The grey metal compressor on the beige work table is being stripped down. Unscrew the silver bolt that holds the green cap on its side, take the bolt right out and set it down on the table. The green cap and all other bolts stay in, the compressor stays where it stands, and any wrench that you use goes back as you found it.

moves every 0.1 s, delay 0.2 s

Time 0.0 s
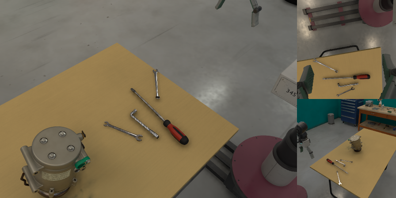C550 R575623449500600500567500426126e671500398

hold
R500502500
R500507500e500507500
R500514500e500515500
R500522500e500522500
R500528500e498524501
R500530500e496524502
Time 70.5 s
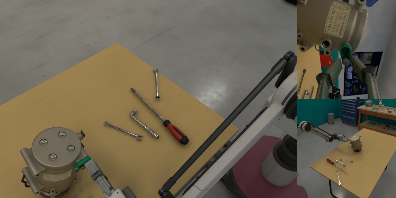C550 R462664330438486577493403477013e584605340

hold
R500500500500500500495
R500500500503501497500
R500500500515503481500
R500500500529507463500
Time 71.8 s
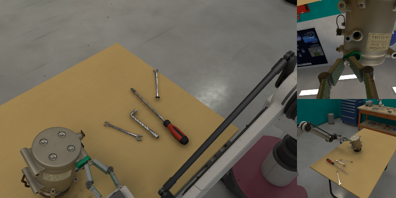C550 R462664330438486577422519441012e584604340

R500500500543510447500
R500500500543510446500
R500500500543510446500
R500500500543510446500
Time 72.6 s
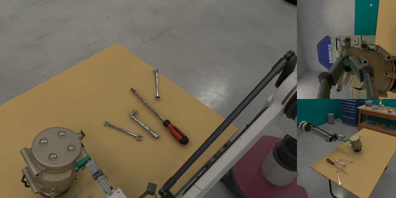C550 R462664330438486577520592533012e585604340

R500501500543510446500
R500500500543510446500
R500500500543510446500
R500500500543509446500
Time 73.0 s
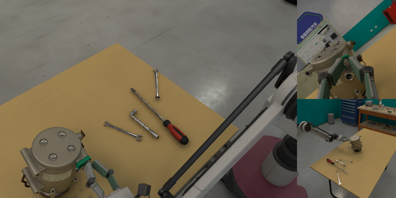C550 R462664330439486578571532562012e584605339

R500500500543509446500
R500500500540509449500
R500500500528506465500
R500500500514503483510
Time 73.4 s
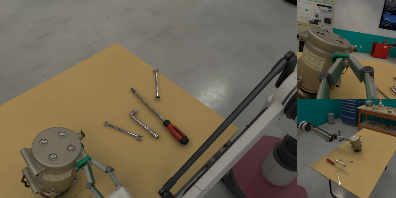C550 R462664330438486577569443545012e585605340

hold
hold
hold
R500500500497500503500
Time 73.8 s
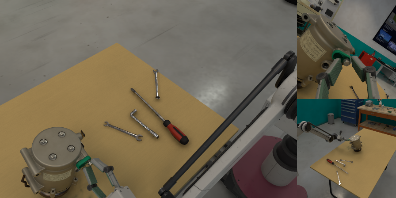C550 R462664330438486577564434539022e584605340

R500500500485497519500
R500500500471493537500
R500500500461491549500
R500500500458490552500
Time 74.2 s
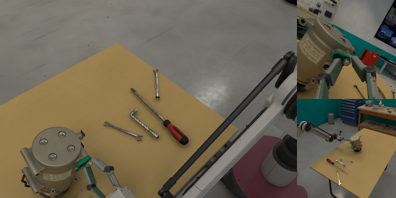C550 R462664329438486577574456551022e584605339

R500500500457490553500
R500500500457490554500
R500500500457491554500
R500500500457491554500
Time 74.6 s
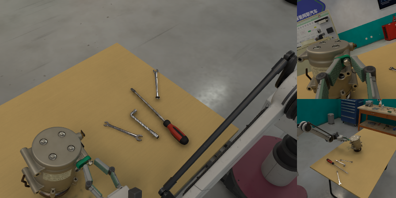C550 R462664330438486577564548560022e585604340

R500500500457490553500
R500500500457490553500
R500500500457490554500
R500500500457490554500
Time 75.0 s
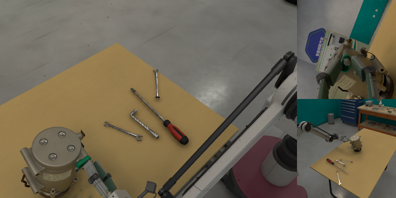C550 R462664330438486577515595529022e584605340

R500500500457490554500
R500500500457490553500
R500500500457490553500
R500500500457490553500
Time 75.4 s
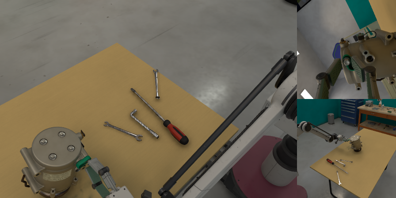C550 R462664330438486577444577469022e584605340

R500500500457490554500
R500500500457490554500
R500500500457490554500
R500500500457490553500
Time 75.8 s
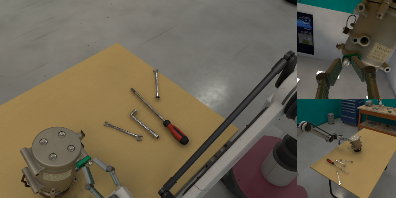C550 R462664330438486577422501438022e584605340

R500500500457490553500
R500500500457490553500
R500500500457490554500
R500500500459491551500
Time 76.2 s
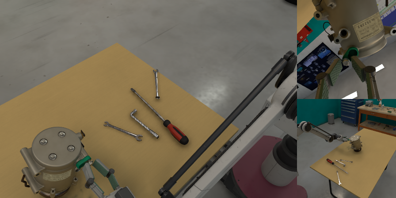C550 R462664330438486577455425451022e584605340

R500500500472494535500
R500500500486497517500
hold
hold
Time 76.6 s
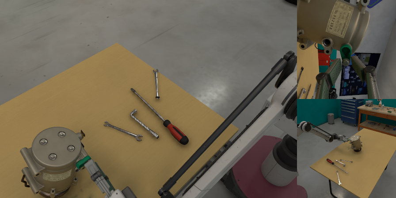C550 R462664330438486578493403477022e584605340

hold
hold
R501500500500500500486
hold
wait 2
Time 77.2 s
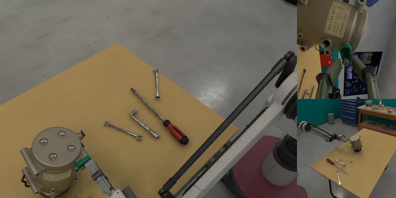C550 R462664330438486577493403477013e585604340

hold
hold
R500500500502501497495
R500500500514503482500
R500500500528506465504
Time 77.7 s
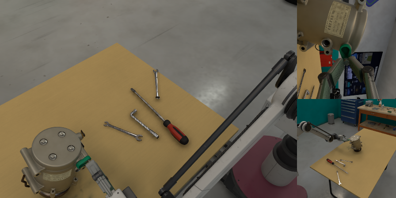C550 R462664330438486578492403476012e585604340

R500500500537508454500
R500500500540509450500
R499500500540509449500
R499500500541509449500
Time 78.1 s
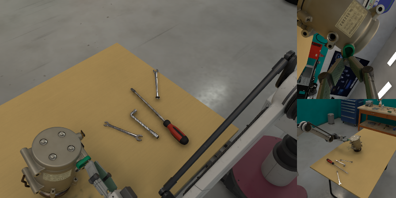C550 R462664330438486577453428449012e585604339

R499500500541509449500
R500501500541509449500
R500501500540509449500
R500501500540509448500
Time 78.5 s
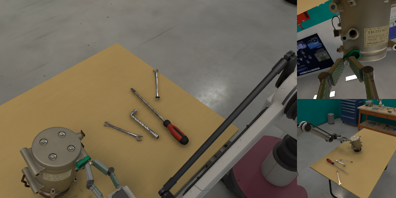C550 R462664330438486578421511440012e585605339

R499500500541509448500
R499500500541509449500
R499500500541509449500
R500500500541509449500
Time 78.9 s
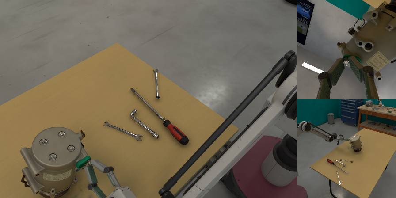C550 R462664330438486577442574467012e585604340

R500500500541509449500
R500500500541509449500
R499500500541509449500
R499501500541509449500
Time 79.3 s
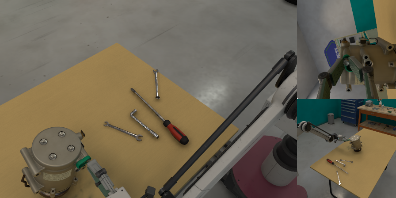C550 R462664329438486577499599517012e585604340

R500501500541509449500
R500500500541509449500
R500500500541509449500
R500500500538509452500
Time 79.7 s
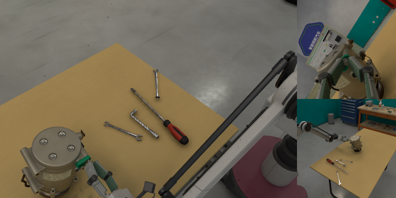C550 R462664329438486577557559557012e585604340

R500500500527506466500
hold
R500500500504501495500
hold
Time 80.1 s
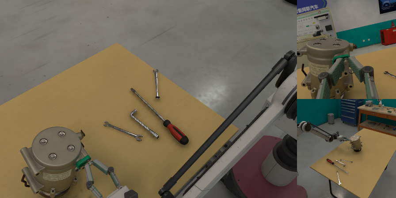C550 R462664329438486577578497562012e585604340

hold
R500500500514503482500
R500500500528506464500
R500500499538509452500
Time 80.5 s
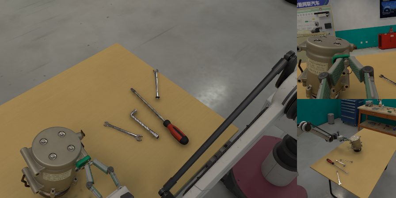C550 R462664329438486578579493561012e585604339

R500500499538508452500
R501500498527506467500
R501500498514503484500
R501500498504501495500
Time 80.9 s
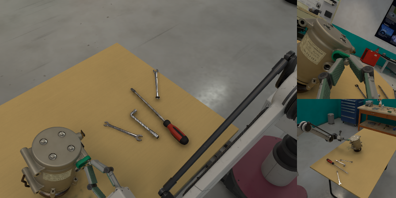C550 R462664329438487578561430536012e585604339

hold
hold
hold
hold
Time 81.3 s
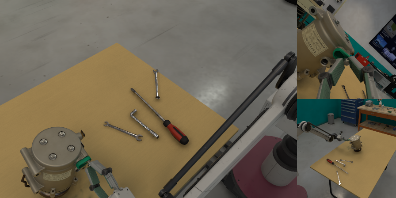C550 R462664329438487578555423531012e585604339

R500501499
R500501498
R501501498
hold
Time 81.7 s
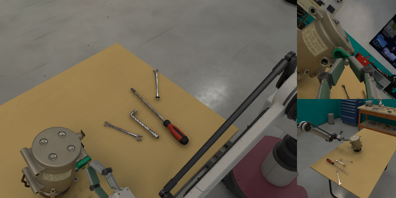C550 R462664328438487578556423531012e585605339

hold
hold
hold
R501500499
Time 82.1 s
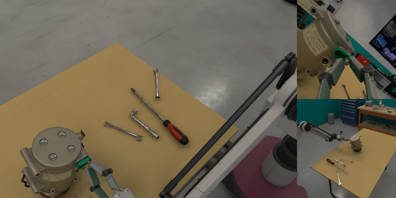C550 R463664328438487578556423531012e585605339

R501500498
R501500498
hold
hold
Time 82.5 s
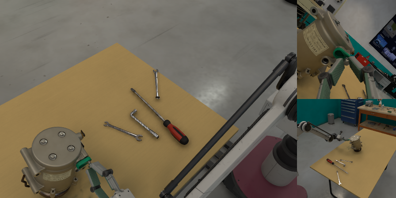C550 R463664328438487578556423531012e585605339

R501500499
R502501498
hold
R501501498
R501500499
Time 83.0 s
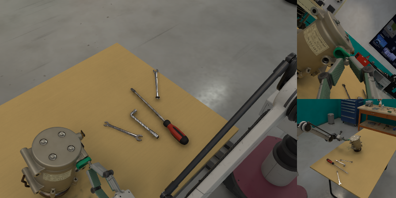C550 R464665327438486578556423531012e585605338

hold
hold
hold
R500500499
R501500499
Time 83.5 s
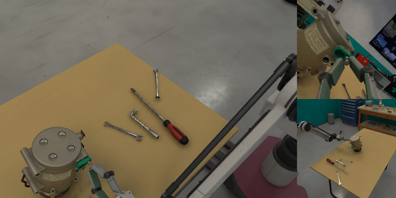C550 R464665327438487578556423531012e585605338

R502500498
R503500497
hold
hold
hold
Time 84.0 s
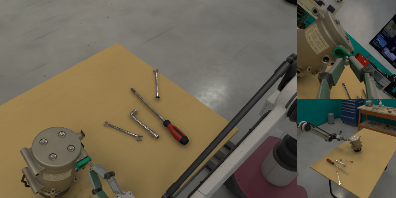C550 R464665326438487578556423531012e586605338

R503506500495500501500
R506512499490501503500
R507518502482502505500
R506522506476503506500
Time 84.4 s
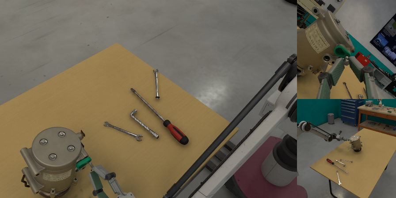C550 R466666326439490578557425535012e586605337

R505524510471504507500
R504525512468505508500
R503526512467505508500
R503527511467506508500
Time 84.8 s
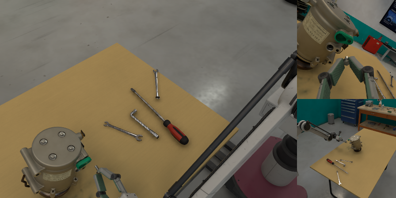C550 R467675328442511581565446553012e587601339

R503531508469506508500
R503535505470506507500
R502537503474505506500
R501537502477505505500
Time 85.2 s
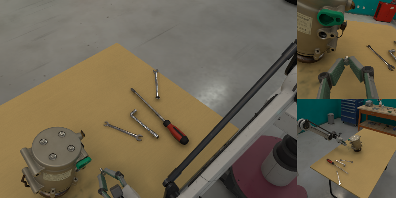C550 R469686332445536576573477564012e587596342

R501535501483504504500
R500531500487503503500
R501525499492502501500
R501519500495501500500
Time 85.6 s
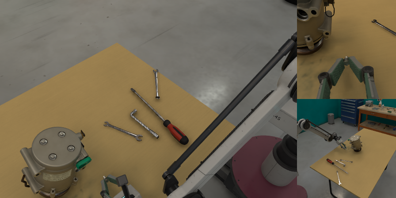C550 R469699332447550568578497563012e586597344

R500511499497501500500
R500505500
R499502500499500500504
hold
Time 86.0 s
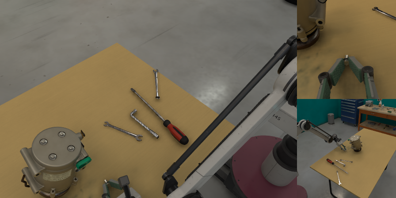C550 R469704332447553567578500562011e585599344

R500500500500500500504
hold
hold
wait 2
R500500500500500500510
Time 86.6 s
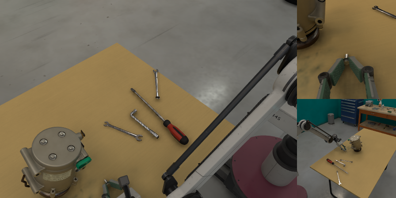C550 R469704332447553566578500562012e585599344

hold
hold
hold
R500498500
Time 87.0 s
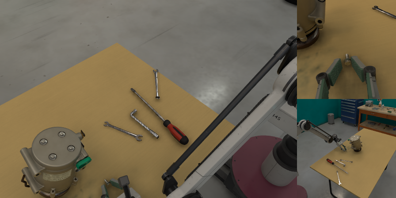C550 R469704332447553566578500562022e585599344

R501497498
R504493495
R507488491
R510479488
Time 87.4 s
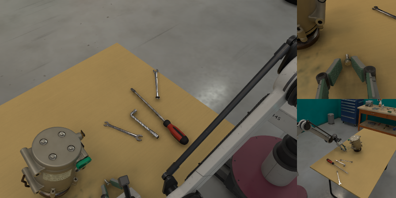C550 R469703331447553566578500562022e585598344

R512472485
R513466484
R512464485
R510466487
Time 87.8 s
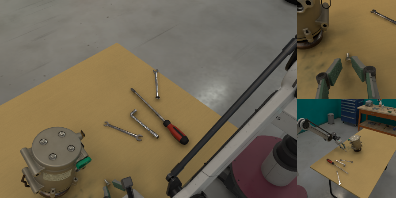C550 R473695327447553566578500562022e590592343

R508473491
R505482495
hold
hold
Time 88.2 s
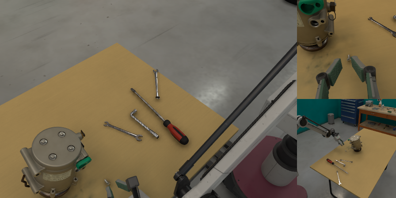C550 R477683323447553566578500562022e594585343

hold
hold
hold
hold
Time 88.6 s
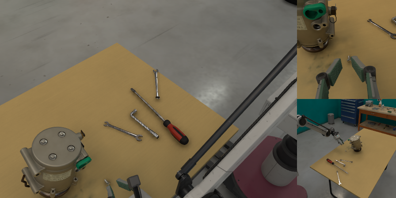C550 R477683323447553566578500562022e594585343

hold
hold
hold
hold
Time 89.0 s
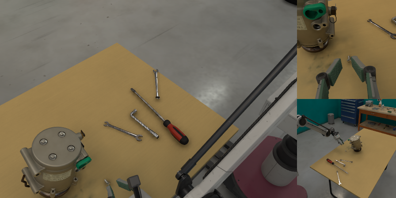C550 R477683323447553566578500562022e594585343

hold
hold
hold
hold
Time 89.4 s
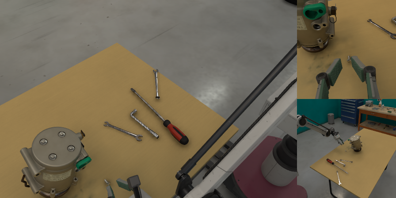C550 R477683323447553566578500562022e594585343

done
